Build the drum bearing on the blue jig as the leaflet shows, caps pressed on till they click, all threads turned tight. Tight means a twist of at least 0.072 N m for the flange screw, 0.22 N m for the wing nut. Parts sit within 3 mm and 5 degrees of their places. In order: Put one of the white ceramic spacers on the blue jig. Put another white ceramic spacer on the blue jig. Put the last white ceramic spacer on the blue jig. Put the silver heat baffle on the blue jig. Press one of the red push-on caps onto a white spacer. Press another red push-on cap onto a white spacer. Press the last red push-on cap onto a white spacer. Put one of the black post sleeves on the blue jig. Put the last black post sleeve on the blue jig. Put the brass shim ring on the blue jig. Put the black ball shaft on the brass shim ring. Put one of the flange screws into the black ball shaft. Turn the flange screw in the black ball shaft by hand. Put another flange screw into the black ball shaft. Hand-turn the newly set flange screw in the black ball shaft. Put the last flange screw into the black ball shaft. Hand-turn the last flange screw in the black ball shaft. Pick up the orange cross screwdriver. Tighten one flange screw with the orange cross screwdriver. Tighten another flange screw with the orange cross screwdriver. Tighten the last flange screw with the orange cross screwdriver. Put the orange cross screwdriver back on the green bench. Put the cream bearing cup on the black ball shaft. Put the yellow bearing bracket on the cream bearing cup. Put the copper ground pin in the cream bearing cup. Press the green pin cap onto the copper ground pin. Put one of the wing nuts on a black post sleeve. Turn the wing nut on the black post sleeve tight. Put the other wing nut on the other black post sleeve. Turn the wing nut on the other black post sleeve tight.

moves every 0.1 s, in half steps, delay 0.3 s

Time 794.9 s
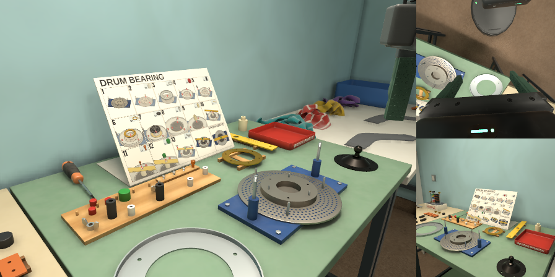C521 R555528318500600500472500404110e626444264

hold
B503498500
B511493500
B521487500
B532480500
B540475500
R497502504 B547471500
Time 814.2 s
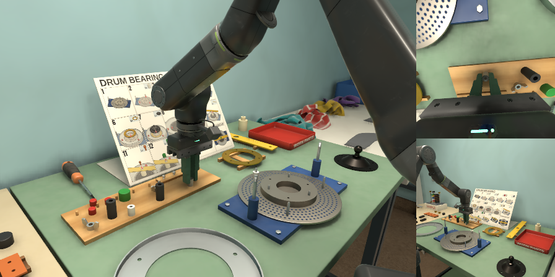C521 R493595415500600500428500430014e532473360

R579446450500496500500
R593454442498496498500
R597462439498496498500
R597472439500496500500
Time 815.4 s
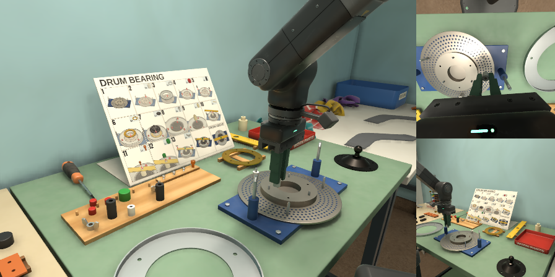C521 R543578384499600500434500425014e567448333

R500516498
hold
hold
hold
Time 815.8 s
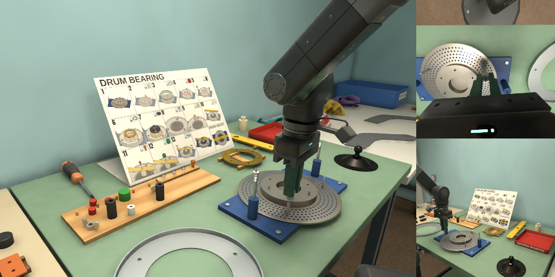C521 R548584381500600500435500424014e568448333

hold
R500500500
R498500500
R498500500
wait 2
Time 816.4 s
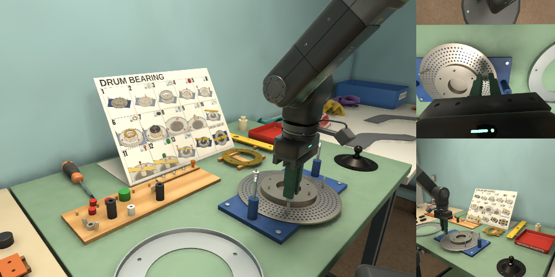C521 R548584381500600500435500424014e567448334

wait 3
R500502498
R500504498
R500506500
R500506500
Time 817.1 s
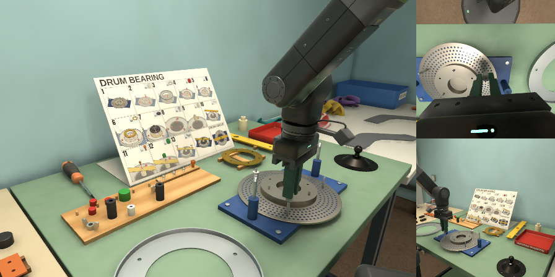C521 R547584382500600500435500424014e567448335

R500508498
R500508498
hold
R500500498
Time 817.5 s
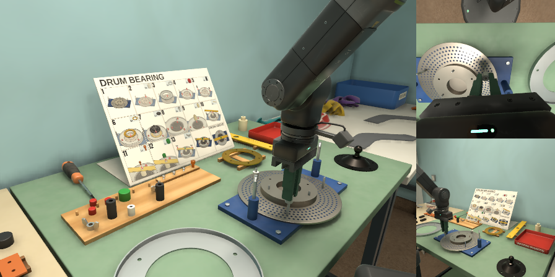C521 R547586382500600500434500424014e566449336

hold
hold
R500514498
R500530498
R500534500
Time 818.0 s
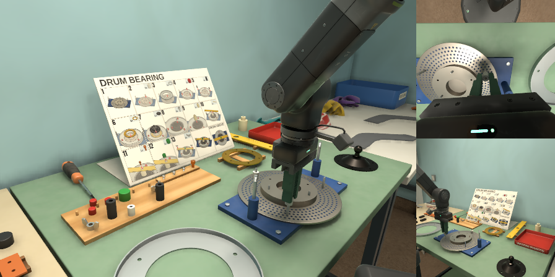C521 R547587382500600500435500424014e565449336

R500528500
R500516498
hold
hold
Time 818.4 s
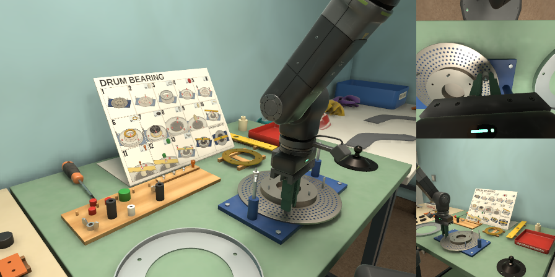C521 R547593382500600500435500424014e561451341

R500500498
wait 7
R500500498500500500510
hold
hold
hold
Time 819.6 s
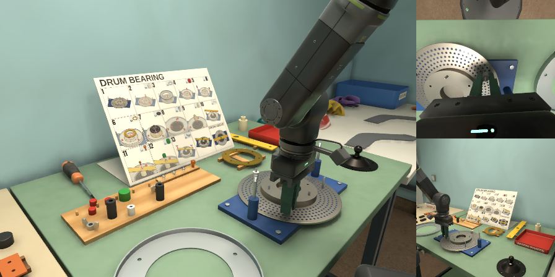C521 R547594382500600500435500424014e560452342

R500492500
R500466500
R496436499
R480408498
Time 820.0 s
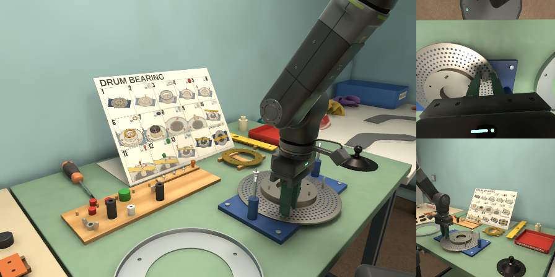C521 R547594382500600500435500424024e560452342

R456396498
R423410497500502500500
R398434499
R380462499498504500500
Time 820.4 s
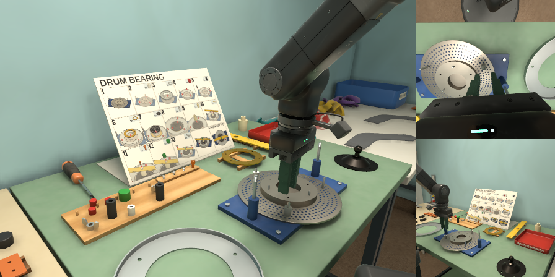C521 R544578382500600500434500424024e568448332

R374482500498504500500
R370500499500504500500
R370512499500504500500
R372522498500504502500
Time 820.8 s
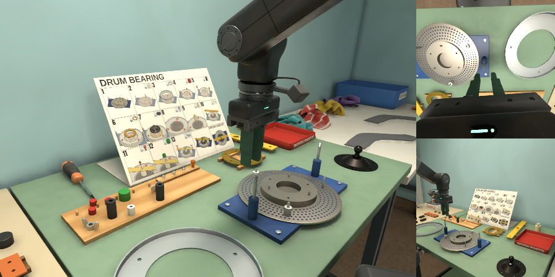C521 R521565382500600500433500426024e568447326

R374530498500504502500
R378538499500504502500
R382546500
R392554500500502502500
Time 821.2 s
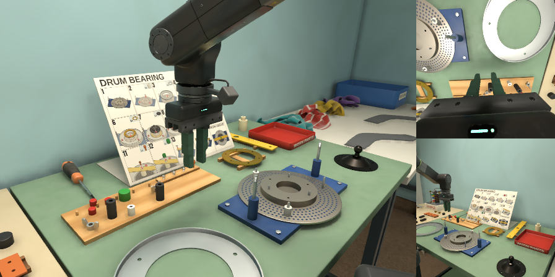C521 R493568382501600500431500428024e551452332

R409556499502504502500
R441550499
R472542499
R492530500
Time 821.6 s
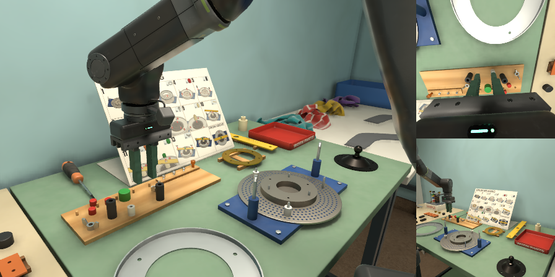C521 R468578382501600500429500429024e531464337

R498518502
hold
R502502498
hold
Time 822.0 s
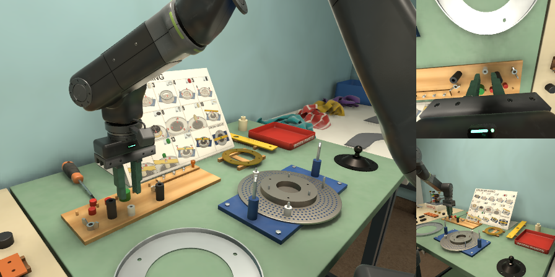C521 R462586382500600500428500430024e522470339

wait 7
R502498500
hold
hold
hold
hold
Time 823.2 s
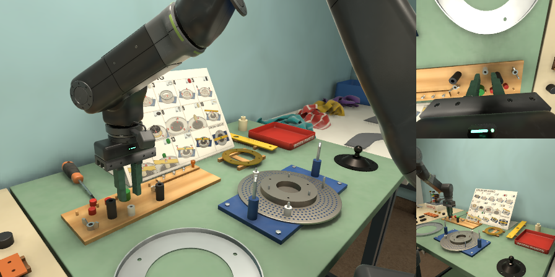C521 R462587382500600500428500430024e522471339

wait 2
R502516498
R502534498
R502538498
R502532498500500500476
R502518498
hold
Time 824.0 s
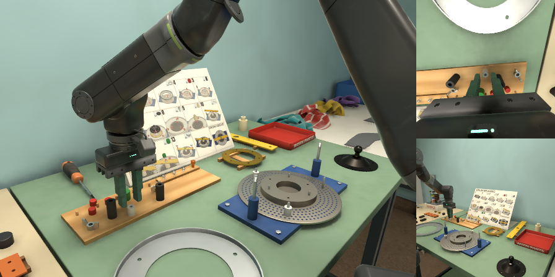C521 R462592382500600500428500430024e520472340

hold
hold
hold
R504496501
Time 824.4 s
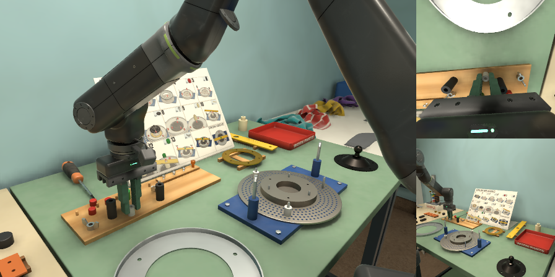C521 R463595382500600500428500430014e518474341

R514476503
R529454506
R562444514500502500500
R592448522
R607458529500502500500
R613466528
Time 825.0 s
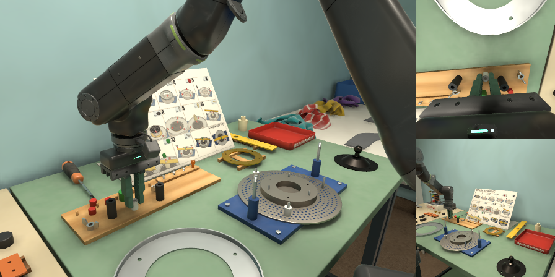C521 R465590383500600500428500430014e522471340

R615474528498504498500
R617478529
R616482531500502498500
R619484529
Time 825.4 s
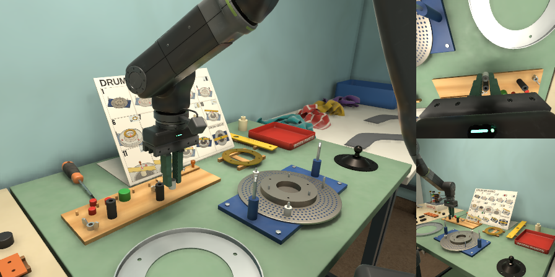C521 R487581388499600500427500431014e538460340

R619488529500502498500
R619490529500504500500
R616494531
R618496531502502498500
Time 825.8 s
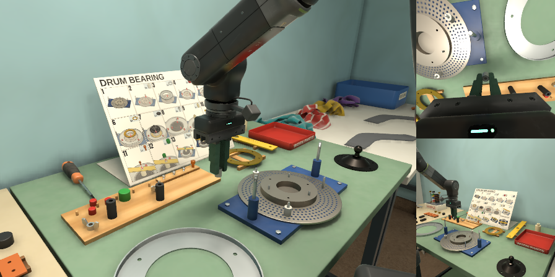C521 R513577395500600500426499433014e552454341

R619498529
R619500529500502498500
R616504531500504498500
R614510530
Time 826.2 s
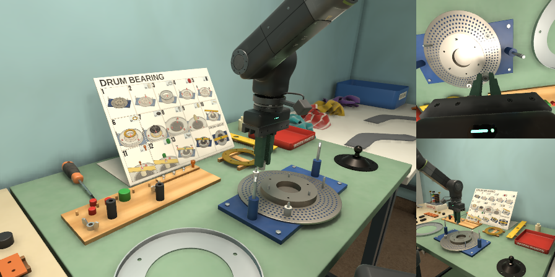C521 R539576402499600500425499434014e564451342

R605518526500502498500
R591522524500502498500
R560526516
R531528508
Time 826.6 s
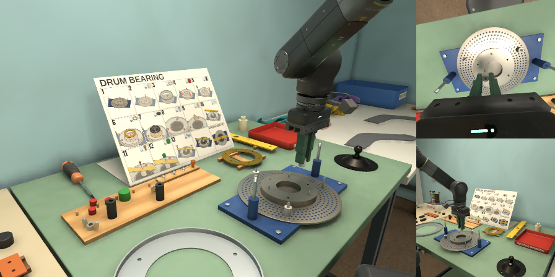C521 R564577408499600500423499436014e573451345

R512522502
R504514501
R500506498
R498502498
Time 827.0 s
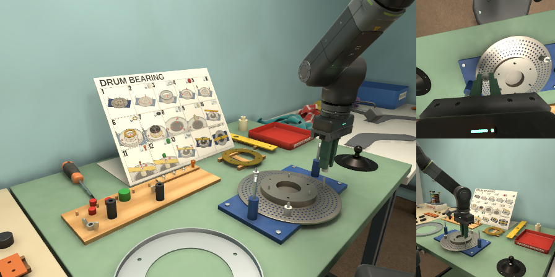C521 R578582412500600500423500437014e577453352

hold
hold
hold
hold
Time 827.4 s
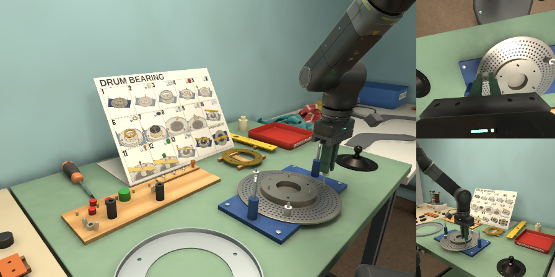C521 R579584412500600500423500436014e576453354

hold
hold
R498500498
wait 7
R500502498
R500508498
R500512498
R498508498
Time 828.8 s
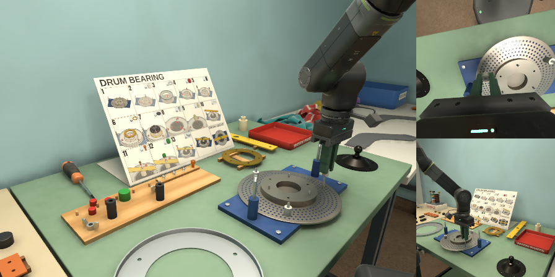C521 R578585412500600500423500436014e576453354

hold
R500500498
hold
hold
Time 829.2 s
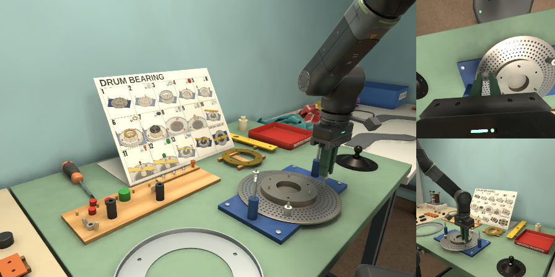C521 R578587412500600500423500437014e576454356

hold
R498514498
R498528498
R500532500
R500528498
R500516498
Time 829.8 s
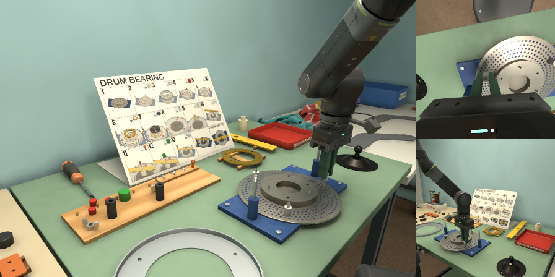C521 R578589412500600500423500436014e576455357

hold
hold
R500500498500500500510
hold
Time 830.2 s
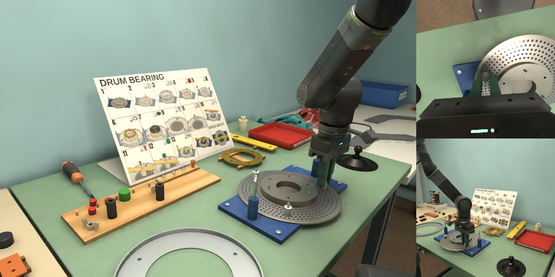C521 R578594412500600500423500436014e574457362

hold
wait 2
R498498498
R498494498
R499474496500502500500
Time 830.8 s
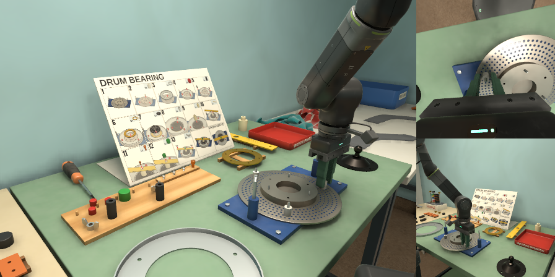C521 R578594412500600500423500436024e574457362

R494452489500504500500
R479440463502512500500
R459442437500524500495
R445452416500532500500
R437466404500536500500
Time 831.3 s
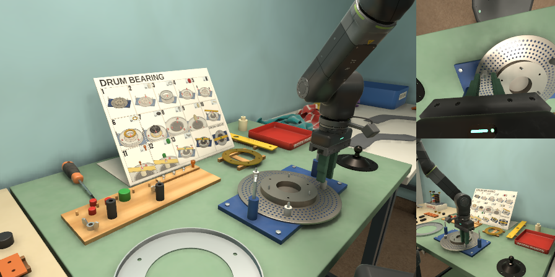C521 R578589411500600500422500438024e575455357

R434478398500538500500
R434488396498538502500
R434494396498538502500
R433498395500538502500
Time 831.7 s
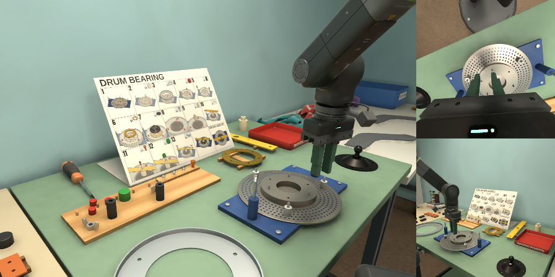C521 R567578394500600501410501456021e575448336

R433502395500540502500
R433506395498540502500
R432512397498538502500
R432518397498538502500
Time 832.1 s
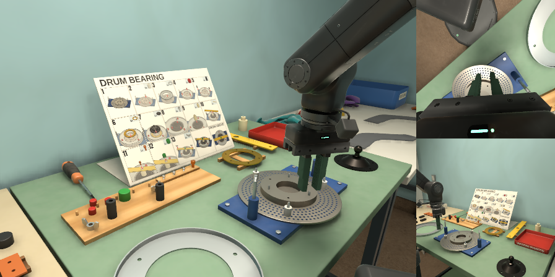C521 R552576372500600501401501484019e578445321

R434524398498538502500
R436532400498538502500
R441542413498532502500
R452550430498526502500
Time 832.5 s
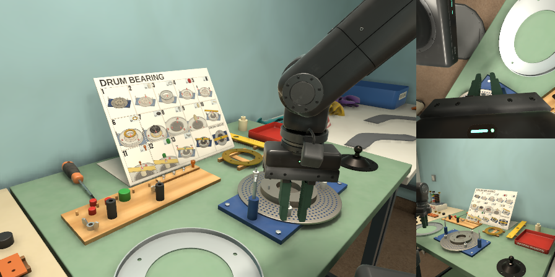C521 R538579349501600501401500514019e578444315

R470548456500518502500
R486540479
R495530493498502502500
R498518498
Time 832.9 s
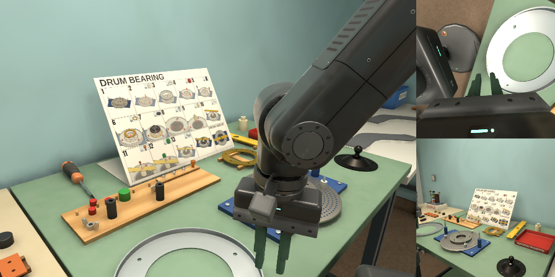C521 R525587331501600501407500537019e563447312

R502508500
R502502500
hold
hold
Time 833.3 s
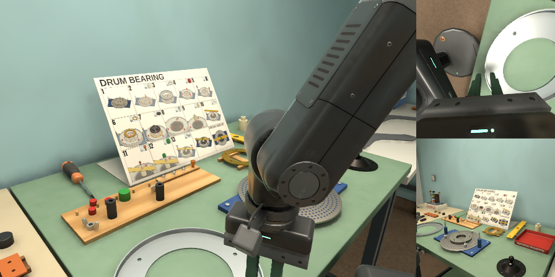C521 R523594328500600500409500541019e553449311

hold
hold
R502500500
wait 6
R500516500500502500500
R498530498
R498524498
R500512498500500500480
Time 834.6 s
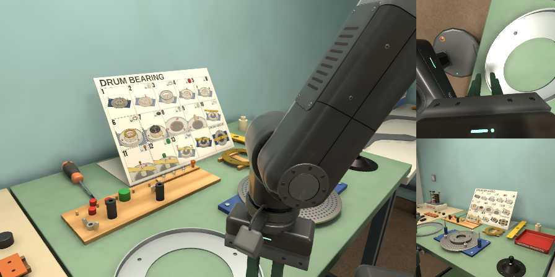C521 R524595328500600500409500541019e553450311

hold
hold
hold
hold
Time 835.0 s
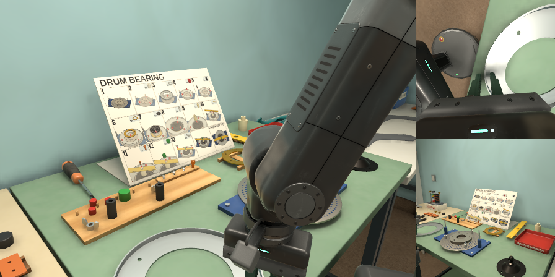C521 R523599327500600500409500541019e545452311

hold
R500496500
R500484502497500493500
R500466502493500484500
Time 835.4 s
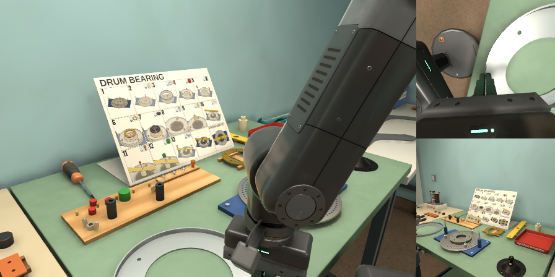C521 R523600327500600500409500541002e545452311

R498444502488500475500
R495428503485500471500
R489422506486500467500
R482422507484500466500
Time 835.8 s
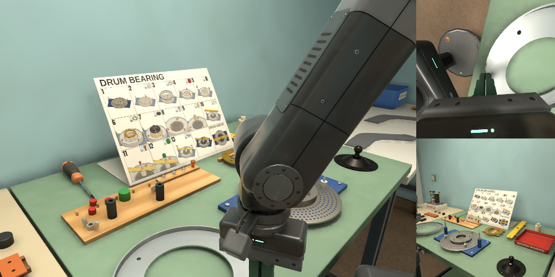C521 R523594328508600496409509541002e549451312

R478424510484500466500
R475426514484500464500
R469430514484500464500
R469434514486500469500
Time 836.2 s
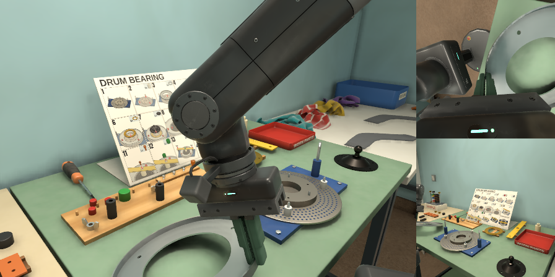C521 R520578329532593485415536539002e554449315

R481432513492500480500
R502430513
R528436532500506500500
R552446559500510500500
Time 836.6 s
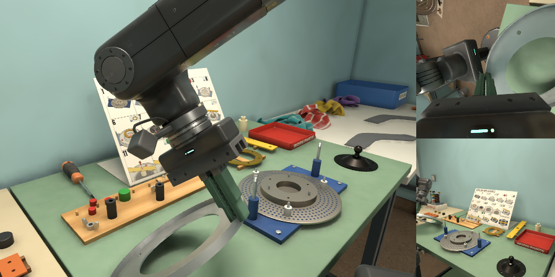C521 R514563332554581475427559533002e546453318

R568460582500514500500
R576470590502514500500
R582478595502514500500
R582482595502516500500
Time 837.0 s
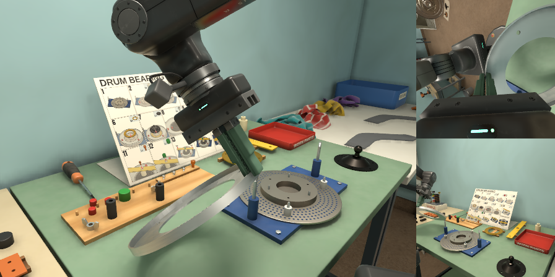C521 R521550341554579471430561537002e554450320

R581488597502516500500
R581492597502514500500
R581496597502514500500
R581500597502516500500
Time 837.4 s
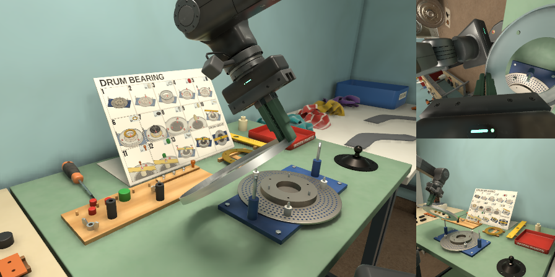C521 R539545362550579465435561545002e563448326

R576506592502514500500
R568512580502512500500
R548518556504508501500
R528520534504504501500
